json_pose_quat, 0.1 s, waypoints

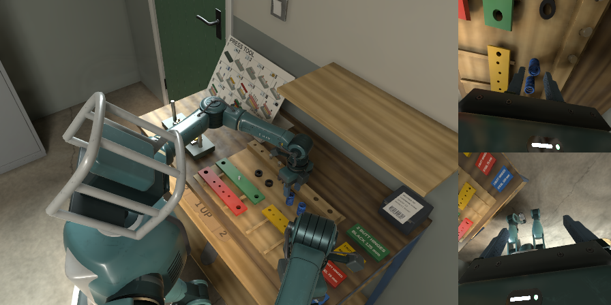R 375 -181 337, 0 0 -100, 0 -100 0, 110. L 517 267 82, 0 0 -100, 88 47 0, 38. Base. Camera 194 -481 1055, 10 70 -71, 99 -14 0
{"right": {"position": [0.375, -0.181, 0.337], "rotation": [0.000, 1.000, 0.000, 0.000], "gripper": 0.110}, "left": {"position": [0.517, 0.267, 0.082], "rotation": [0.000, -0.516, -0.856, 0.000], "gripper": 0.038}, "base": [0.000, 0.000, 0.000]}

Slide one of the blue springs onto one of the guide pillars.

{"left": {"position": [0.516, 0.268, 0.075]}, "base": [0.000, 0.000, -0.001]}
